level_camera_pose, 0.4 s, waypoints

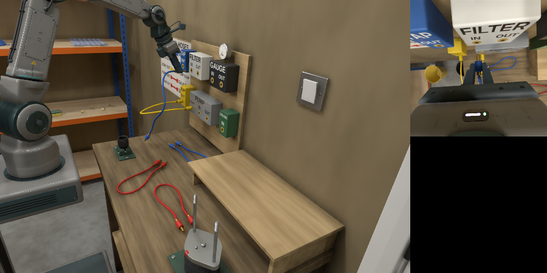R -101 243 1152, 39 89 22, 48 1 -88, 15. Camera 582, 2 43 90, 100 -5 0
R475561538539589522548501412015

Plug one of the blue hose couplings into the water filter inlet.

R478561540539589522548501412000
